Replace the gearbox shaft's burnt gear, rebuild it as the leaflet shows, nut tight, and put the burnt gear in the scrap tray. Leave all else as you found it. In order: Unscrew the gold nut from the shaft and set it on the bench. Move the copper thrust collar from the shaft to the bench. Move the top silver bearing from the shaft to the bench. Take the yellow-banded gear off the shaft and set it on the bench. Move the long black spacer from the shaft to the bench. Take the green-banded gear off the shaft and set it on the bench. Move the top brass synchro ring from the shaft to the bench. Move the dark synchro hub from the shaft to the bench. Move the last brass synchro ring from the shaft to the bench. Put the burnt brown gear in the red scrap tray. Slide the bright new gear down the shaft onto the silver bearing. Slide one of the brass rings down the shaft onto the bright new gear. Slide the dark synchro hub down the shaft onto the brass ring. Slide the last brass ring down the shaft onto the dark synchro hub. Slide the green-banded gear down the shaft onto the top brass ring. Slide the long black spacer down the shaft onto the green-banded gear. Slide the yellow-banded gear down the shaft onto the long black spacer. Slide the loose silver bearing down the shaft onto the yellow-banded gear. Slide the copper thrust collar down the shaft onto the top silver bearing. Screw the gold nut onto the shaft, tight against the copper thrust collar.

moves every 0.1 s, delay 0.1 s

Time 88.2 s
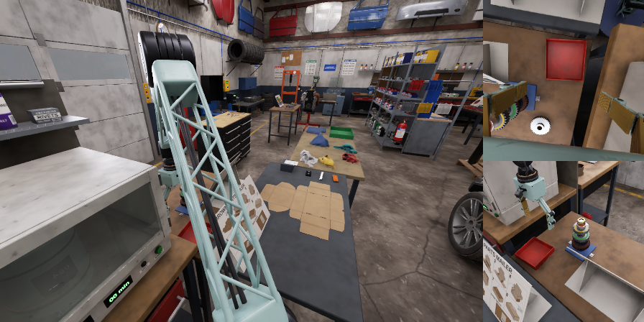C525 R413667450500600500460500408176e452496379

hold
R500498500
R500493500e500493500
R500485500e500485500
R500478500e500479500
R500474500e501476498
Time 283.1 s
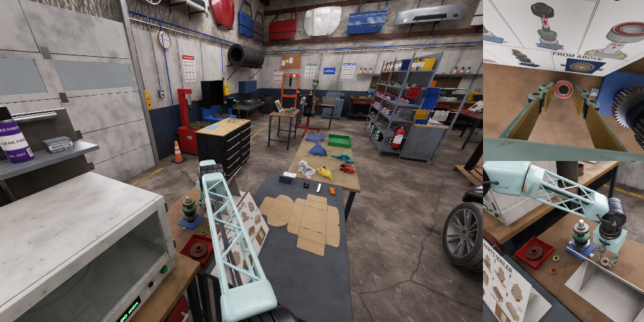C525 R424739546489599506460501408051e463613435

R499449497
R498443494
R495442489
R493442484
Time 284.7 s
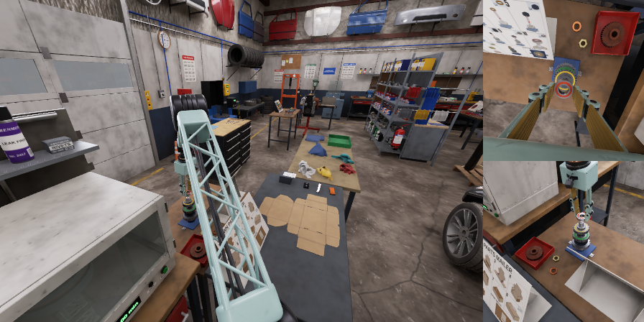C525 R406683507489599506460501408051e453533411

R500506500
hold
hold
hold
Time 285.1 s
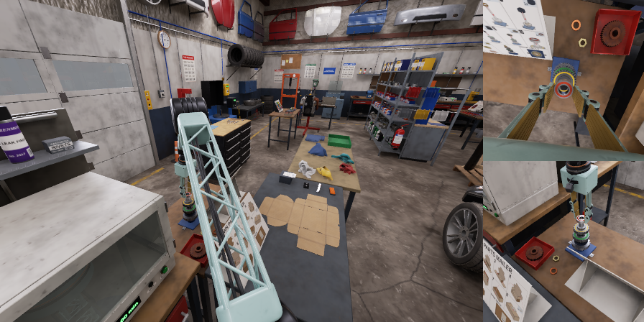C525 R406685507489599505460500408051e452536412

hold
R500502500
R500504500
R500506500
R500506500
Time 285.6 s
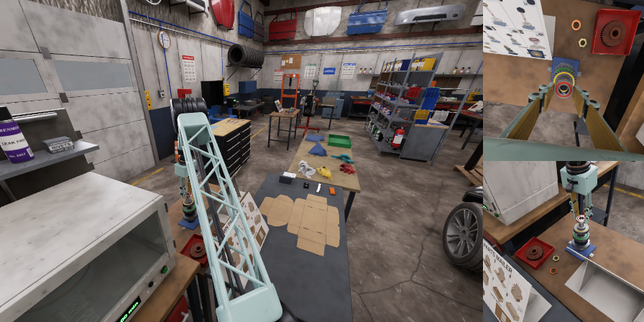C525 R406686507489599505460500408051e452536412

R500505500
R500505500
R500505500
R500505500
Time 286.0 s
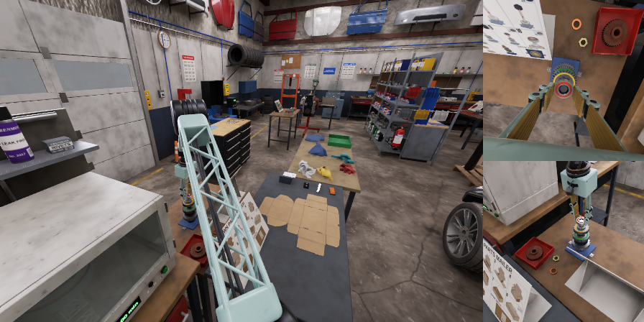C525 R406689507489599505460500408051e452538413

hold
hold
hold
hold
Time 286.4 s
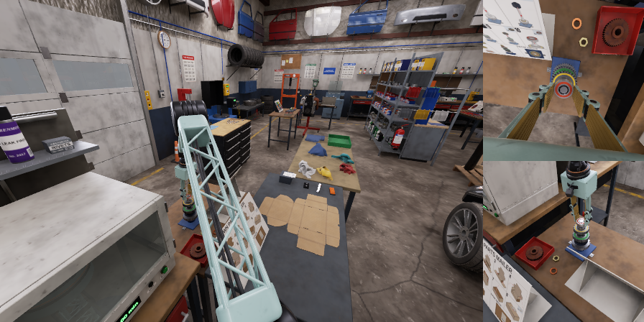C525 R406690507489599505460500408051e452538413

R500505500
R500511500
R500512500
R500508500500500500515
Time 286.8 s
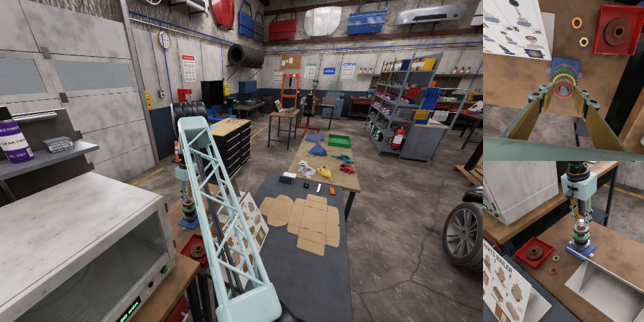C525 R406693507489599505460500408051e452540414

R500503500
hold
hold
hold
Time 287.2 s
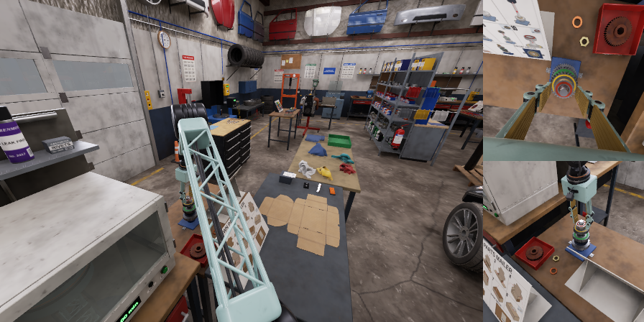C525 R406694507489599505460500408066e451541415

hold
R500494500
R500486500
R501473499
R503466498499500500496
